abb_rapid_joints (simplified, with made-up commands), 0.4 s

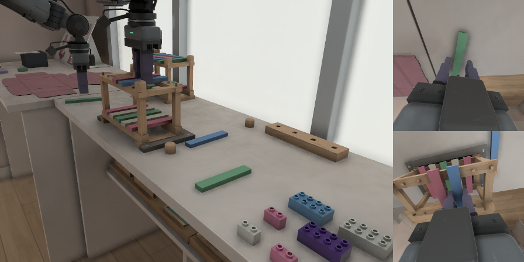R joints -8 13 -59 106 45 -91 14, 231 -35 149, 0 0 -100, 0 -100 0, 21. L joints -30 0 22 98 -29 -68 -6, 203 354 47, 0 0 -100, -25 -97 0, 38. Torso joints 696. Base. Camera -133 -715 308, 58 73 -36, 79 -61 2
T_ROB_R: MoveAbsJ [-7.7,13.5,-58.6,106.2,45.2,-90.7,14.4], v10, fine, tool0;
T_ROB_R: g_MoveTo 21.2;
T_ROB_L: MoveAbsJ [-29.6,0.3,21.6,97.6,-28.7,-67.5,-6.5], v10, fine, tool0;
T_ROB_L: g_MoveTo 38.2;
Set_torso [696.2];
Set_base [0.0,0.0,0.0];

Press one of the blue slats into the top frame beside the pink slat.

T_ROB_R: MoveAbsJ [-7.7,13.5,-58.6,106.0,45.2,-90.6,14.5], v10, fine, tool0;
T_ROB_R: g_MoveTo 36.2;
